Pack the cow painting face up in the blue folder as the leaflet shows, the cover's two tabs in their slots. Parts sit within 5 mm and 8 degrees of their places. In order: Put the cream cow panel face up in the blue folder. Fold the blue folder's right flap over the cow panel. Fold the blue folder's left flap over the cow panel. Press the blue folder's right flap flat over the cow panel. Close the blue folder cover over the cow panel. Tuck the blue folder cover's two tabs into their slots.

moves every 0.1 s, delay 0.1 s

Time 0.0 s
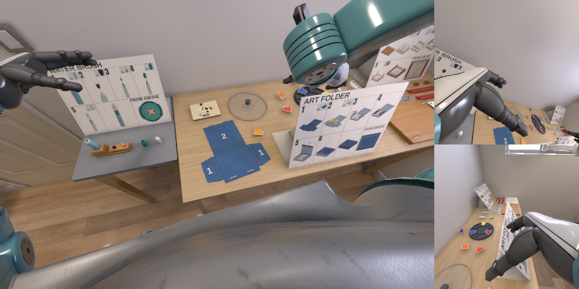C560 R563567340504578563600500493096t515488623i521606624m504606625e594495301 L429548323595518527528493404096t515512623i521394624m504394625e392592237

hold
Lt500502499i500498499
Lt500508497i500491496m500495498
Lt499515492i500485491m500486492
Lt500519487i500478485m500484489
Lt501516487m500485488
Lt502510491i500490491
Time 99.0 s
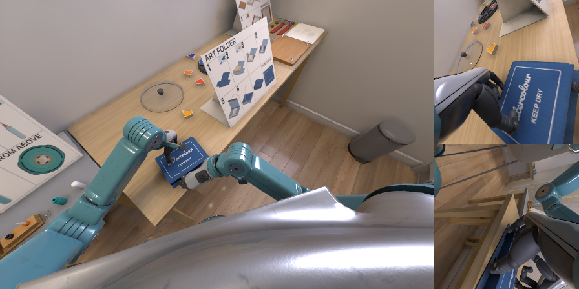C560 R477630296464581547421500439056t513499624i515596625m506544574e572611261 L458629317501597477505477403036t515488612i515417614m506457574e417601250

L501502499t502498501
Rt500499500
Rt500499500 L501503499t501498501
L501505499
Rt500499500 L501507499i501503500
Rt501500500 L500508499
Lt501498501
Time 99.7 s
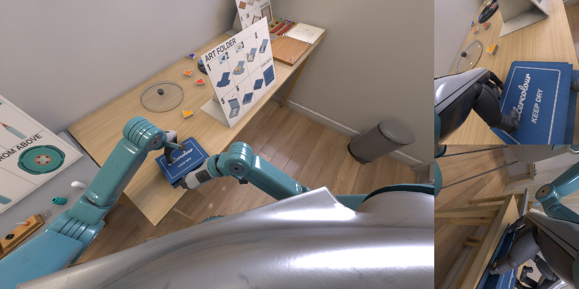C560 R477630296464581547421501439058t514497624i515596625m506544574e573611262 L458629317501597477505477403036t515488612i515417614m506457574e417601250

Lt501498501
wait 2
R507492502497498502500t500505500i500495500 Lt500498501
R514484504494496505500t501508497i500489492
R517481512492495508500t500511491i500488489e518493513
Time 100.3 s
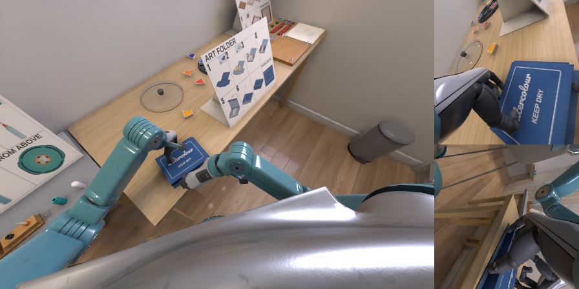C560 R478629296463581545422499438056t515499625i515595625m506544574e574610262 L458629317501597477505477403036t515489612i515417614m506457574e417601250

R517484519490495509500t501509494i500494497e516492515 Lt500497501
R515489526488495510500t501512500i501491501m500500498e513492518
R512493531487496510500t500499499i500500497m500500501
R506498535487498510500t499501497i500500499m500500501
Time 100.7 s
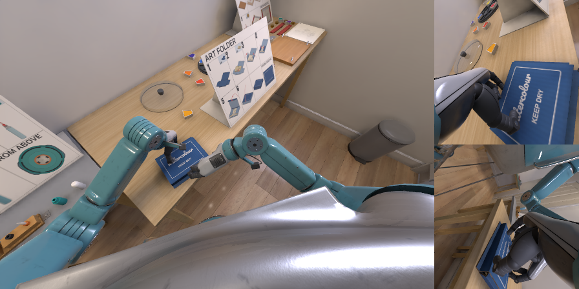C560 R485622302450581531428481434036t516512619i515582620m506544573e581607269 L458629317501597477505477403036t515489612i515418614m506457574e417601250

R499502536487499508500t500509495i501494499m500500499
R491507533488500506500t500498497i500502498m499500500 Li500502500
R486511527490501504500t500501500i500498498 Lt499497501
R485513517493501502500t501506500i501493498m500500498
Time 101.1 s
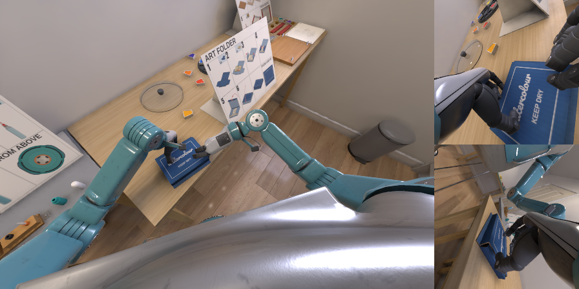C560 R485622316440579515433460438028t516517616i516577617m506544573e577605277 L458629317501597477505477403036t515489612i515418614m506457574e417601250

R487512507496501500500t500497498i500503499m500500501
R491508500t500499499i500501499m501500500 Li501501501
R493504496m500500498
R494501496t499495498i499504499m500500501 Lt500496501
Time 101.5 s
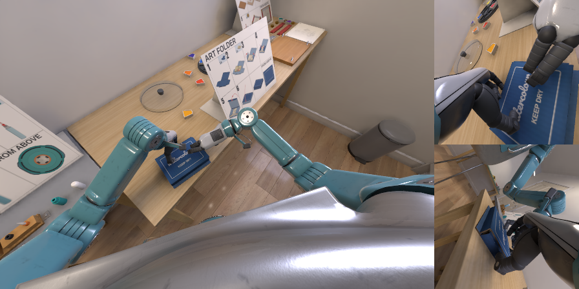C560 R480627320439578510433455442032t516514615i516579615m506543574e570605280 L458629317501597477505477403036t515489612i515417614m506457574e417601250

R494500496
R495501496m500500502 Li501502500
R496501497t500499499
hold
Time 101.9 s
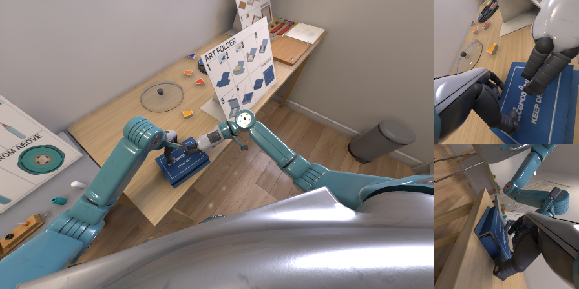C560 R478627318439579510432455442039t515509613i515582614m506543574e570606280 L458629317501597477505477403037t515489612i515417615m506457574e417601250

R498500499 Lt499496501
Rt501501500
Rt501502500 Li500501499
R499501499t501502501
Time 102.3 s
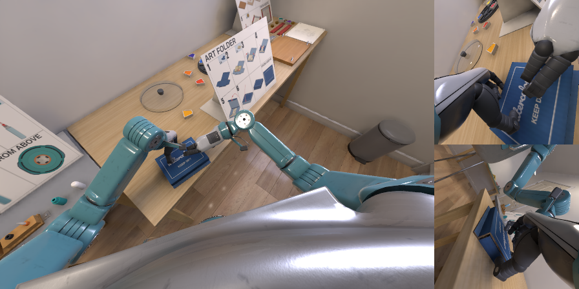C560 R477627318439579510432455442040t514508612i515583614m506543574e569606280 L458629317501597477506477403036t515489612i515417615m506457574e417601250

Rt501503501
Li501502500
hold
Lt500496501
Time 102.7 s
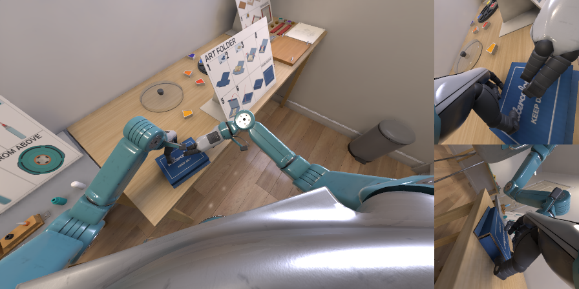C560 R477627318439579511432455442039t514510613i515583614m506543574e569606279 L458629317501597477506477403036t514488612i515417614m506457574e417601250

R498501499
R497502498t501503500
R496502498t502503500
R496503497
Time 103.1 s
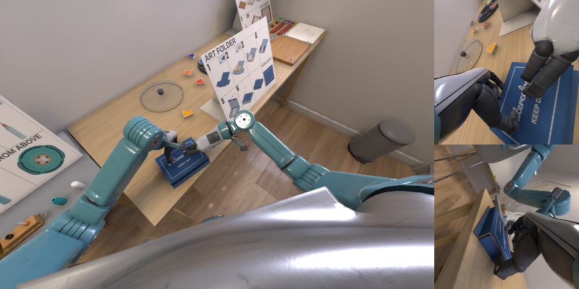C560 R477627318439579511432456442039t514510613i515583614m506543574e569606279 L458629317501597477506477403036t514489612i515417614m506457574e417601250

hold
R496503497
hold
R496503497t502504499
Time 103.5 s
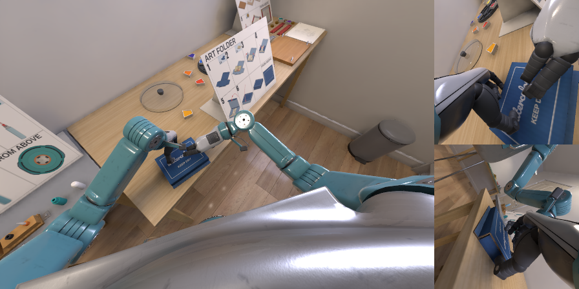C560 R477627318440579511432456442039t514510613i515583614m506543574e569606279 L458629317501597477506477403037t514489612i515417614m506457574e416601250

Li501502501
L500507499
Rt502504500
Lt502495501
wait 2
R499502500 L500507499501499500500
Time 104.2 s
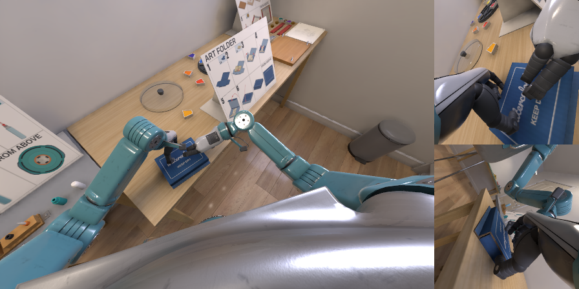C560 R477627318440579511432456442038t515510613i515583614m506543574e569606279 L458629317501597477506477403037t513489612i515417615m506457574e417601250

R501501502t503504500 L501507498501498500500
R504500504 L500506499501497500500i500502499
R506499505 L499505499501496500500
R507499506 L497503500501493500500t503495500
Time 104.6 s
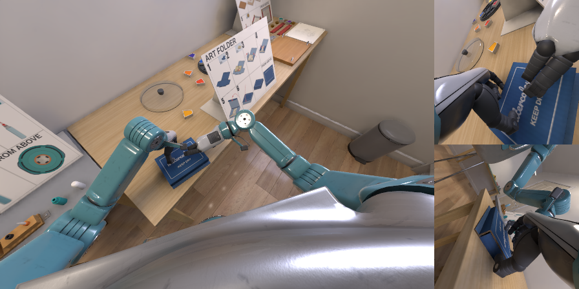C560 R478627318439579510432455442035t517513613i515583614m506543574e570606280 L458629317502597477509477403036t513488612i515418614m506457574e417601250

R506498506t499498500 L496501500501490500500
R506497505t498497500 L495499500504490500500t503495500i500500501
R505497505 L496495500507492501500t503496501i500499501
R504497504 L497491499509497502500i500498500
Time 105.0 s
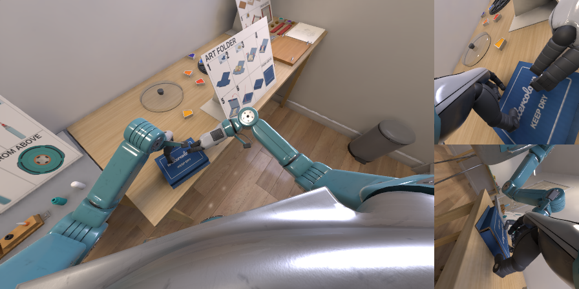C560 R481626320439579510432455442036t516512613i515583614m506543574e571605280 L456628316504598480522480404032t516485612i515419614m506457574e418602248

R503497503 L498488498511501503500t500503501e489499492
R503496502 L498484496511506502500t499505501
R502496501 L499481494510510502500
R501497501 L499478492509514501500t499503500
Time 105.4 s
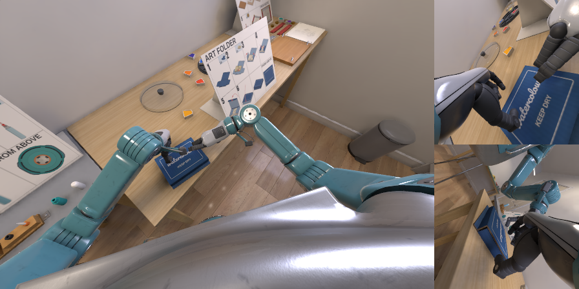C560 R482624322439579510432455442037t516511613i515583614m506543574e572605281 L455622316501600495518495402035t516487614i515417614m506457574e414602245

R501498501 L499477491509515501500
L498480491507514501500
R500499500 L498485492505511500500
L499492496503506500500
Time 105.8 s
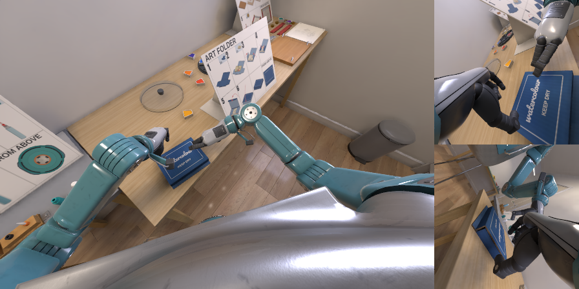C560 R482624322439579510432455442037t516511613i515583614m506543574e572604282 L455614313499600507498507400037t515489614i515417614m506457574e407600241

hold
L500500500
hold
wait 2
R505494497500500499500 L494497496502503499500
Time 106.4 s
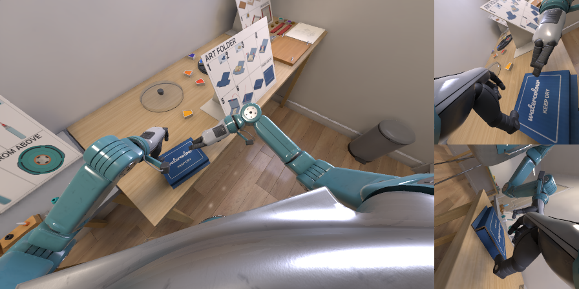C560 R482623322439579510432455442037t516511613i515583614m506543574e572604282 L455612312500600509495509401037t515489614i515417614m506457574e405599240

R511488495501500498500 L488493491504507499500
R517482493502500498500 L481490485505511498500
R520478493502501498500 L478489483506513498500
R522476492502501497500 L476488482507513498500
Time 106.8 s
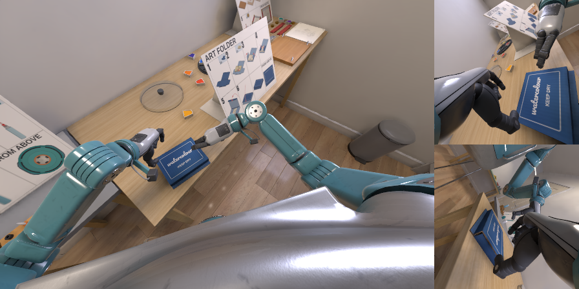C560 R486619320441580511431457441037t516511613i515583614m506543574e576604281 L450610309502599514486514402037t515489614i515417614m506457574e397596233

R522476491502500497500 L477487482508513498500
R522476492502500498500 L476487482508514497500
R521477492501500498500e516494499 L477488483507514497500
R519480493501500498500 L480489485506512498500
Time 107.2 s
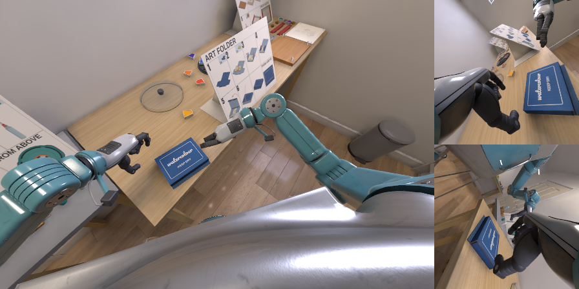C560 R496609317444581515429462441037t516511613i515583614m506543574e586601280 L441604302509597523468525409037t515489613i515417614m506457574e381583216

R515483494501500498500 L483491488505509498500
R511487496501500498500 L488493491504507498500
R508492497 L492495494503505499500
R504496499 L496497497
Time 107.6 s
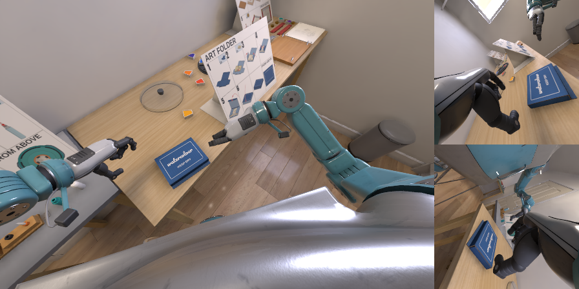C560 R502601314446583516428465440037t516511613i515583614m506543574e591598280 L434600297515594529457533416037t515489613i515417614m506457574e372563205

hold
hold
hold
hold
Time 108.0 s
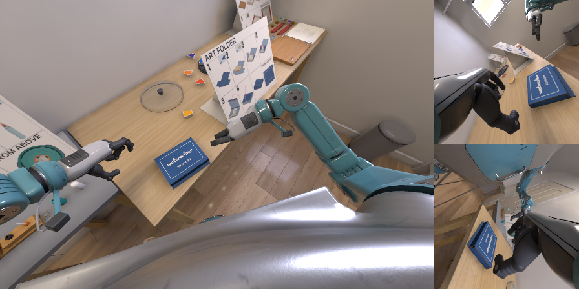C560 R503600314447583516428465440037t516511613i515583614m506543574e592598280 L433599296516594530455534418037t515489613i515417614m506457574e370559204

hold
hold
hold
hold
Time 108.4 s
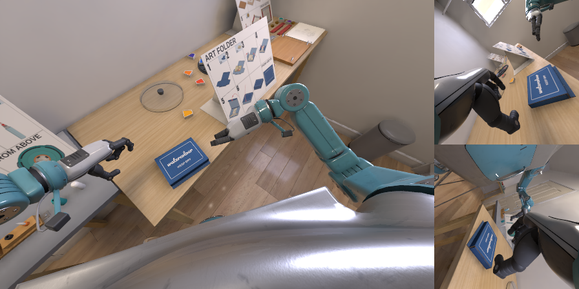C560 R503600314447583516428465440037t516511613i515583614m506543574e592598280 L433599296516594530455534417037t515489613i515417614m506457574e371559204

hold
hold
hold
hold
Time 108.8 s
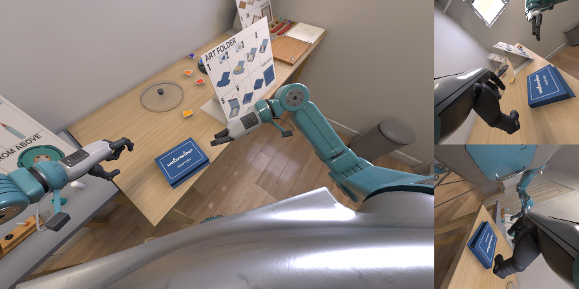C560 R503600314447583516428465440037t516511613i515583614m506543574e592598280 L433599296516594530455534417037t515489613i515417614m506457574e371559204

done
